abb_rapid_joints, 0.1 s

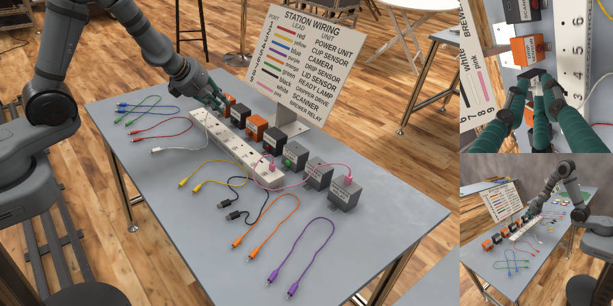R joints -18 21 20 130 -6 -13 -115, 681 32 164, 66 0 -75, -61 -58 -53, 22. Torso joints 754. Base. Camera 178 -742 694, 45 64 -62, 82 -57 0
MoveAbsJ [-17.7,20.7,19.7,130.0,-6.4,-12.5,-115.3], vmax, fine, tool0;
g_MoveTo 22.2;
Set_torso [754.2];
Set_base [0.0,0.0,0.0];

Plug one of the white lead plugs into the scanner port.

MoveAbsJ [-18.8,28.7,26.1,135.8,-0.7,-41.0,-112.8], vmax, fine, tool0;
g_MoveTo 0.0;
